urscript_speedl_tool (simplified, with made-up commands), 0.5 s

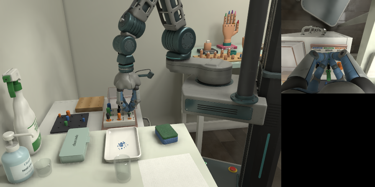R -67 422 839, 0 100 0, -62 0 -78, 3, tips 0 -8 156, 11 0 156, 0 14 157, -9 0 156. Base. Camera 485, -2 40 92, 100 4 0

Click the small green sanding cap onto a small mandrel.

speedl(in_tool([0.000, 0.001, 0.038, 0.00, 0.00, 0.00]), a=5)
rq_move(255)
set_thumb([0.000, 0.003, -0.003])
set_index([-0.002, -0.003, 0.000])
set_middle([-0.001, 0.003, 0.004])
set_ring([0.002, -0.002, -0.002])
set_base([0.000, 0.000, 0.000])
